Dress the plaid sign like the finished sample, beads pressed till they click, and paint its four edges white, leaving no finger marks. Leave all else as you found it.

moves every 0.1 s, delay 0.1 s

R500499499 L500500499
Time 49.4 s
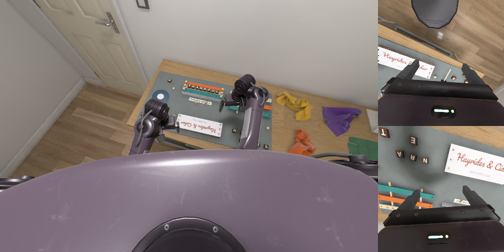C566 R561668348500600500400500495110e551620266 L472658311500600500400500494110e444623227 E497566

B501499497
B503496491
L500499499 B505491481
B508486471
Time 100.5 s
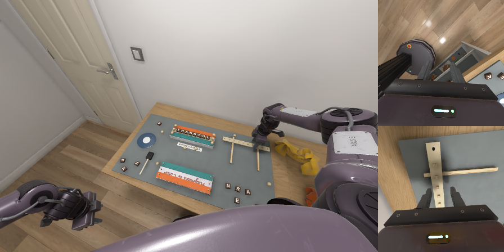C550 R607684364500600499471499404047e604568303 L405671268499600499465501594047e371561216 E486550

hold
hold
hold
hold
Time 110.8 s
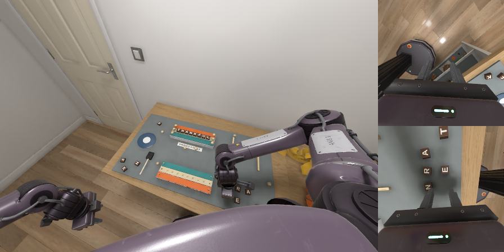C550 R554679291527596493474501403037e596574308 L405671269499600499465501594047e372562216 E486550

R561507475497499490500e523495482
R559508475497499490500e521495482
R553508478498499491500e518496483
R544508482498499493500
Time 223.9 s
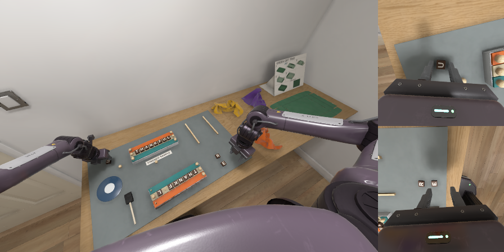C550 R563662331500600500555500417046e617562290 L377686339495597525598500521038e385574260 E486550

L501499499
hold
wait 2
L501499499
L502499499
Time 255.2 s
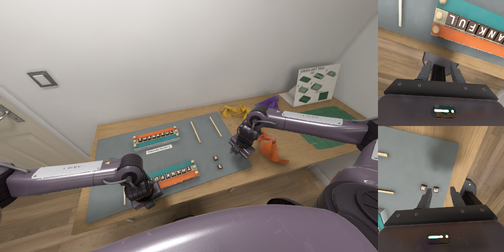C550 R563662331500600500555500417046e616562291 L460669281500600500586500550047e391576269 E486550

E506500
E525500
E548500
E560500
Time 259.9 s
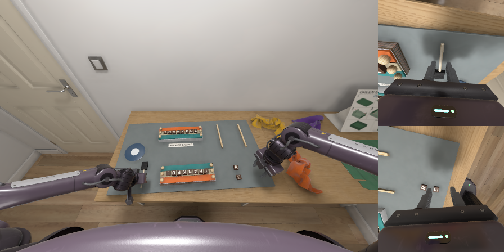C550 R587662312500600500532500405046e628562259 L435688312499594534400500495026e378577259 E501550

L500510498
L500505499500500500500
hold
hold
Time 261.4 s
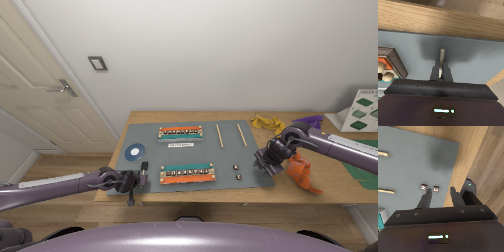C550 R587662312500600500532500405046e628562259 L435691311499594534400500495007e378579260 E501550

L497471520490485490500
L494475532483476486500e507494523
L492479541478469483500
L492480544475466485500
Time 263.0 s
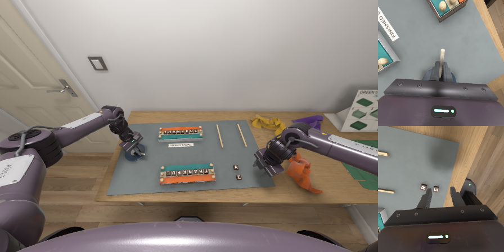C550 R587662312500600500532500405046e628562258 L431677343529594481444500417007e401577292 E501550

hold
hold
hold
hold
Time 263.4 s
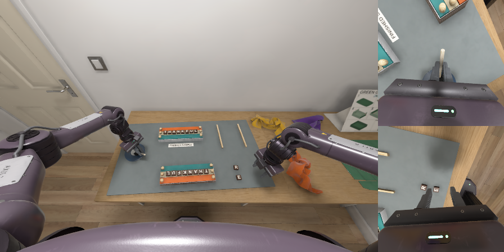C550 R587662312500600500532500405046e628562258 L432677343529594481444500417007e400577291 E501550

L500491498
L502482497500501500500
L511476492501503498500
L523476485501506495500
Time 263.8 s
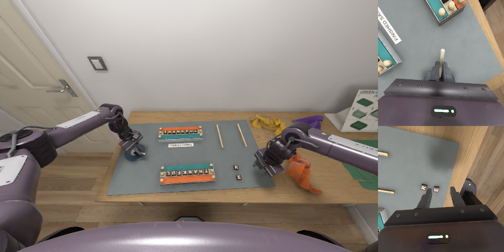C550 R587662311500600500532500405046e628562258 L433672342529594481443500418007e398575290 E501550

L539482475502511492500
L552488467503514489500
L557491465504515488500e494504492
L557492465505515488500e497505495
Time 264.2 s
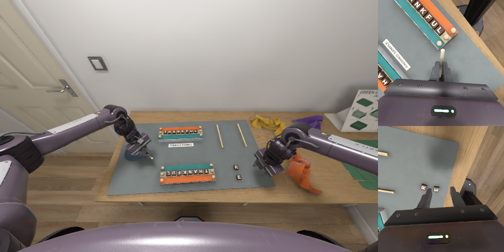C550 R587662312500600500532500405046e628562258 L451665331537590479431512429007e393574286 E501550

L557492465505514488500e500508496
L556492465506514488500e503510498
L556492465506514488500e505510500
L556492465507514487500e508512503
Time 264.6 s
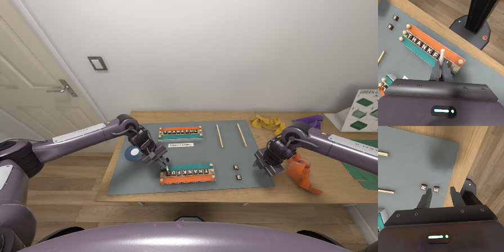C550 R587662312500600500532500405046e628562258 L476662316548585477421530447007e392577283 E501550

L556494465507513487500e511514504
L556496465507513488500
L556500464508513488500
L555505465509512487500
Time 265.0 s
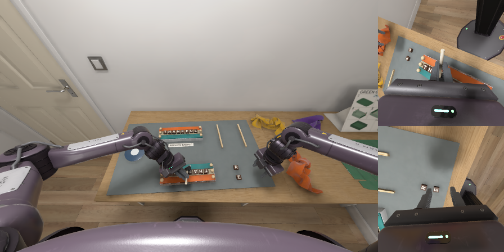C550 R587662312500600500532500405046e628562259 L502659301558578475419550469007e397583285 E501550

L554510466509511487500
L551516468508511488500e529524504
L541527473507509490500e529523502
L529536481506506493500e526523498
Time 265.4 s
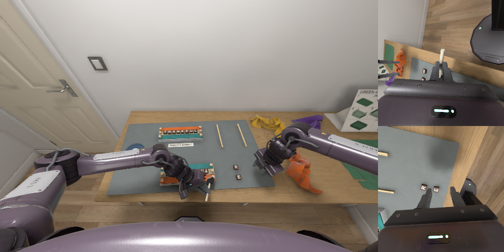C550 R587662312500600500532500405046e628562259 L525665287567569473427567490007e407594287 E501550

L515533489504503496500e518517496
L503524496
L498513500
hold
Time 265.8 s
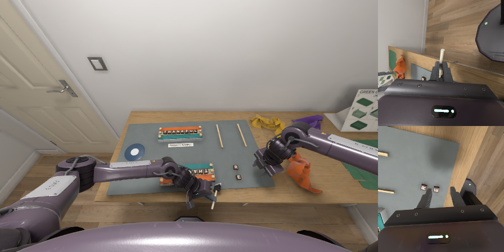C550 R586662312500600500532500405046e627562259 L531678283569567473430571496007e415602285 E501550

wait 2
L499499499
hold
L498499499
hold
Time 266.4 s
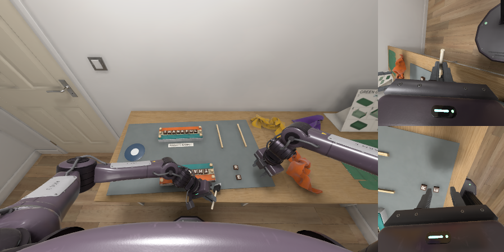C550 R586662312500600500532500405046e627562259 L531678283569567473430571496007e416602285 E501550

hold
hold
L498500506
L498500512501499500500
L498499511
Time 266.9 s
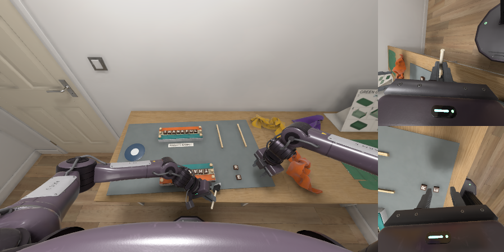C550 R586662312500600500532500405046e628562259 L531679284569567473430571496007e416602285 E501550

L496499507
L486499502
L476499499
L471499497
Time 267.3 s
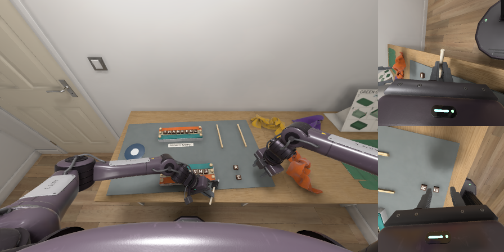C550 R586662312500600500532500405046e627562259 L528678287569567474430571496007e414601285 E501550

L471499497
L472500497e481490495
L472500498
L472499498
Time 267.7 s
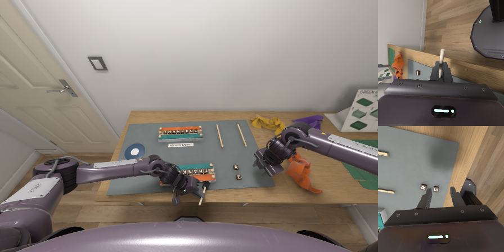C550 R587662312500600500532500405046e628562259 L516678287569567474430571496007e405597282 E501550

L472499497
L472500497
L472500497
L471500498
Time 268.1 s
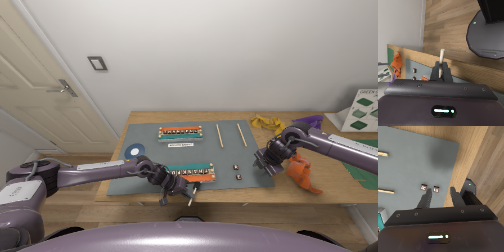C550 R587662312500600500532500405046e628562259 L504678286569567474430571496007e396593277 E501550

L471500498
L472500497
L474500497e488488493
L481499498
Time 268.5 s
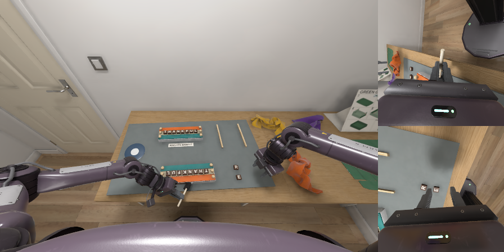C550 R587662312500600500532500405046e628562259 L492678285569567474430571496007e389588272 E501550

L489499498
L496500490
L499499483
L500491486
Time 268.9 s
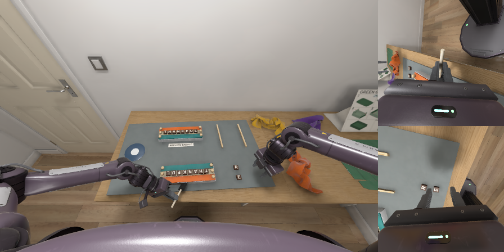C550 R587662312500600500532500405046e628562259 L486678283569567474430571495007e386585270 E501550

L499483496
L493473506498498502500
L486466515495496505500
L474468527493492510500
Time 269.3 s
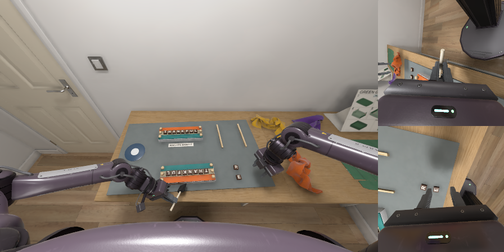C550 R587662312500600500532500405046e628562259 L485671282569568475429570494007e383582268 E501550

L464473538491489514500
L459481544489487515500e499482510
L457490546489485516500e503486514
L457501546490484516500
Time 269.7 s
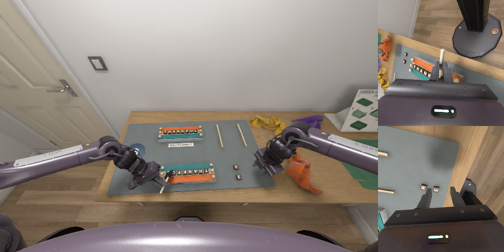C550 R587662312500600500532500405046e628562259 L471659297559577475420553473007e380573269 E501550

L457508547491484516500
L457512547492484516500
L456513547493483517500
L456514546494482517500
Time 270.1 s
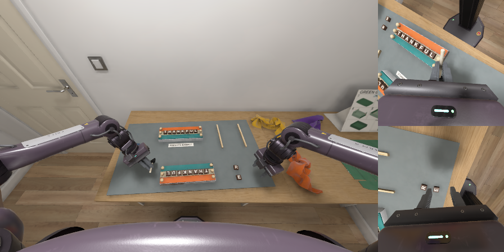C550 R587662312500600500532500405046e628562259 L452662318546586476420528447007e384571276 E501550

L457514545495483516500
L462518539496485514500
L470522531498488512500e529504526
L483523517499493507500
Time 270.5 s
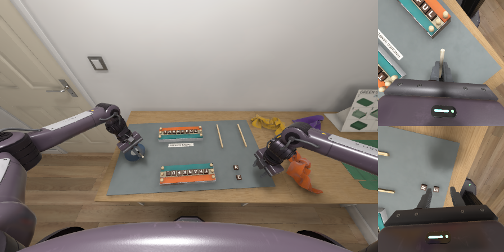C550 R587662312500600500532500405046e628562258 L433668338531592478433505426007e394572288 E501550

L493520506500498503500
L498513499
hold
L500500498501500500500
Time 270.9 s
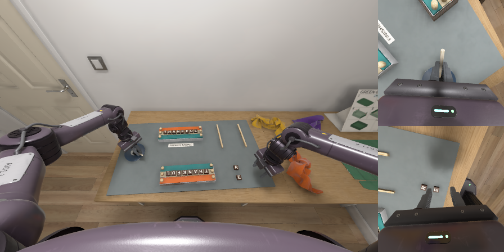C550 R587662311500600500532500405046e628562258 L429676342526594478437500422007e401575292 E501550

hold
hold
hold
hold
L501499498
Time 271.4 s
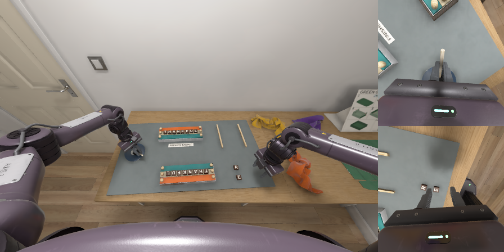C550 R587662312500600500532500405046e628562258 L429677342526594479437500422007e401575292 E501550

L501500498
hold
hold
hold
L500490499
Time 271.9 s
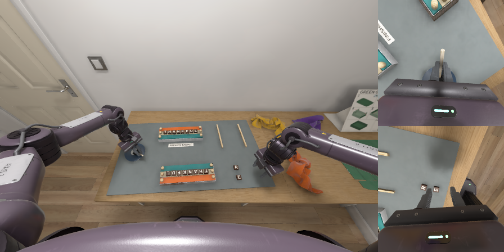C550 R587662312500600500532500405046e628562258 L429677342526594479437500422007e401575292 E501550

L502481497
L510475488501504497500
L521473478502508493500
L534478466503513489500
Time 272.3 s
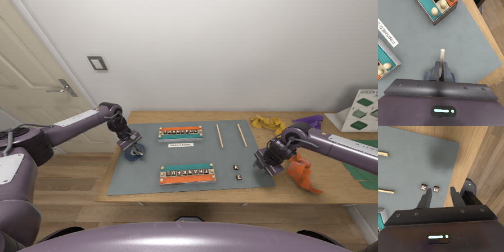C550 R587662311500600500532500405046e628562258 L430672341526594479437501423007e396572289 E501550

L544484456504517485500
L548486452505518484500e483499480
L549487452506517484500e485499480
L550488452507517483500e488502482
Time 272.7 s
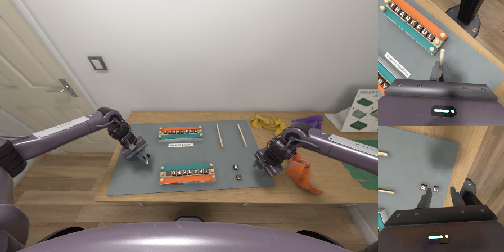C550 R587662312500600500532500405046e628562258 L449662323540589477422520441007e387571280 E501550

L550490452508517483500
L549497452509516483500
L548504452510515483500
L547512454510515483500
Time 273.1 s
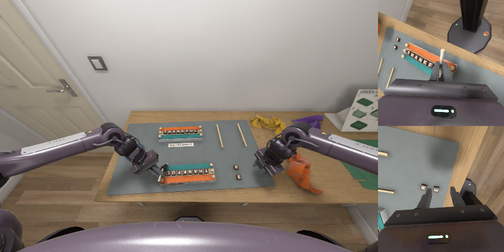C550 R587661312500600500532500405046e628562259 L471658303555580476418546466007e382573272 E501550

L545520456510514484500
L537530463509511487500
L528537472507507490500e515524504
L515534484504504495500
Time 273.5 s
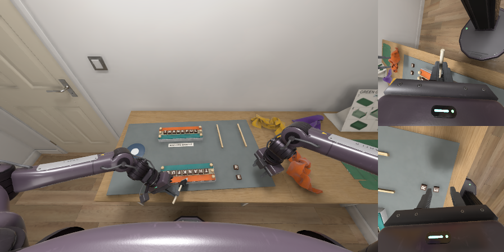C550 R587662312500600500532500405046e628562259 L490667284567570474426567490007e385582271 E501550

L504525495
L499514499
hold
hold
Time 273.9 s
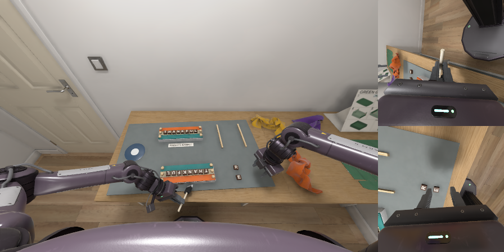C550 R587662312500600500532500405046e628562259 L494678280569567474429571495007e389589272 E501550

hold
hold
L499500499500500499500
L498500500
hold
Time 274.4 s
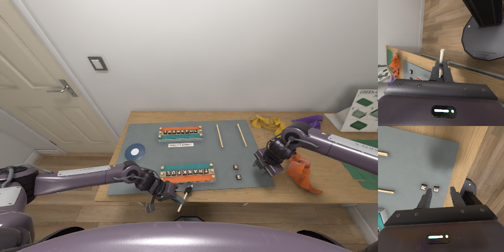C550 R587662312500600500532500405046e628562259 L494678280569567474430571495007e389589272 E501550

hold
hold
L500499506
L499499512
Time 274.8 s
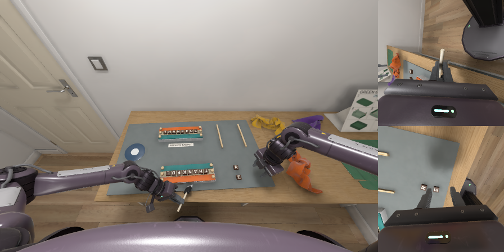C550 R587662312500600500532500405046e628562259 L493679281569567474430571495007e389589272 E501550

L498499511499501500500
L496499507
L487499502
L477500498
